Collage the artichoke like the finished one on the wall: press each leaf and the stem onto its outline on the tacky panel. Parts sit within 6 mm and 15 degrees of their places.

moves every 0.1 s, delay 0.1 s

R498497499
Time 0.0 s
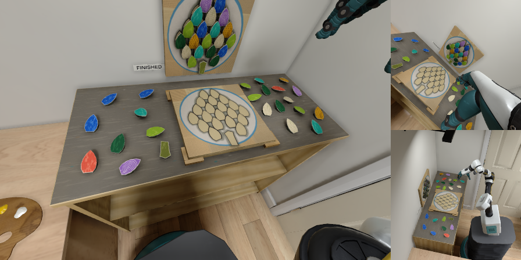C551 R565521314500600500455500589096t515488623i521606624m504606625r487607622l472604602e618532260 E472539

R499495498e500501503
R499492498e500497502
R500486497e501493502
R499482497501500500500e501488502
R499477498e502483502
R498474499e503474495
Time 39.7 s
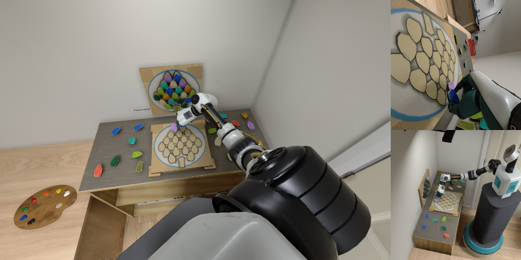C552 R478668391473585546416502446015t515526624i515568625m506544567r490542560l479540554e539615311 E460552

hold
hold
hold
R498500500500502500500
R496503501500503500500
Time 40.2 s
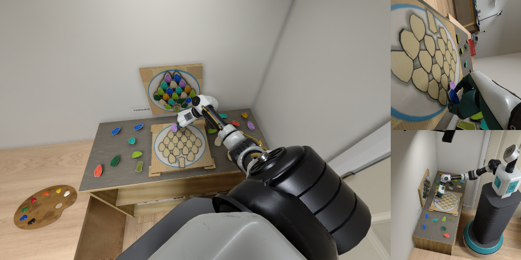C552 R478669391473584547416502447015t515526624i515568625m506544567r490542560l479540554e539615310 E460552

R496508500
R497511499
R499513499
R500512499
R500507498
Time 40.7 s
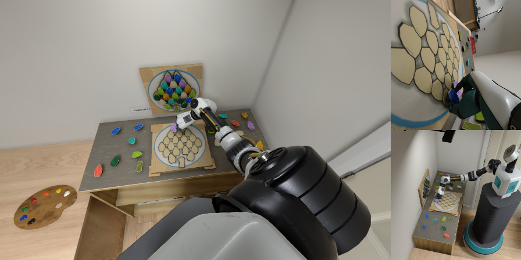C552 R477675391473584547414502448015t515526624i515568625m506544567r490542560l479540554e536616310 E460552

R500502498
hold
hold
Rt500502500i500498500
R500497499t500501500i500499500
R501494499t500498500i500502500
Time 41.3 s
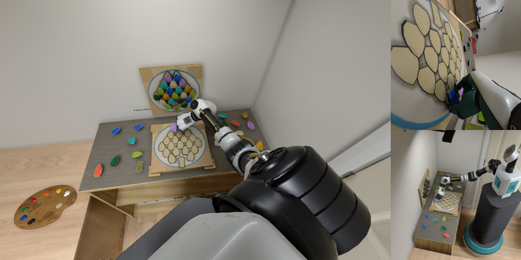C552 R477676391473584547414502448015t515526625i515569625m506544567r490542560l479540554e535616310 E460552

R501490498t500495500i500504500
R501487498t500492500i500507500m500500502r500500502l500500501
R501485498t500494500i500505500m500500504l500499502
R504481499500504499500m500500505r499500503l500499504
R508479499499510499500m500500504l500499503
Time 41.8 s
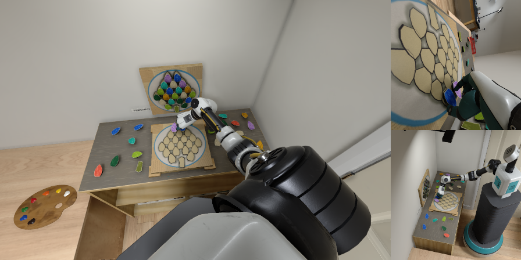C552 R478671391474584548414502448026t515519625i515575625m506544570r490541562l479540556e539616310 E460552

R517481500497518499500m500500503r500500502
R525486500496525499500r500500502l500500501
R530492501495531499500l501500501
R531496501495533499500
R532497502495534500500r500499501
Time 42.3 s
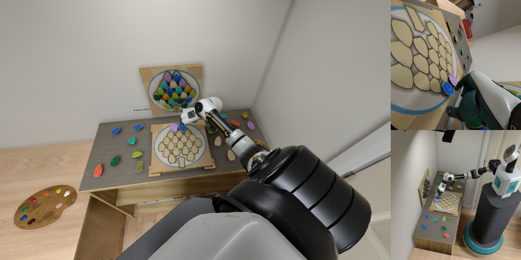C552 R489665392494587548401502483026t515518625i515575625m506544574r490541565l479539559e551617303 E460552

R532498502495534500500
R532498503495534501500r500499501
R532499503495534502500
R533498503495534502500
R534498503495534503500
